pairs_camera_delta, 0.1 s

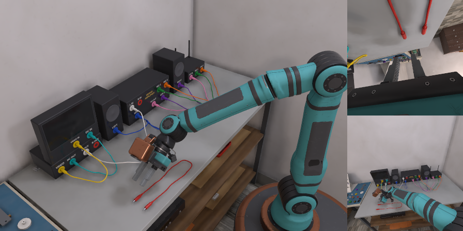R -122 232 1154, -55 82 -14, 74 40 -54, 29. Camera 955, -2 -80 -60

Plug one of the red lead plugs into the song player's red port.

position x=+7 y=+11 z=+3 rotation rx=-0.4 ry=-0.6 rz=-0.3
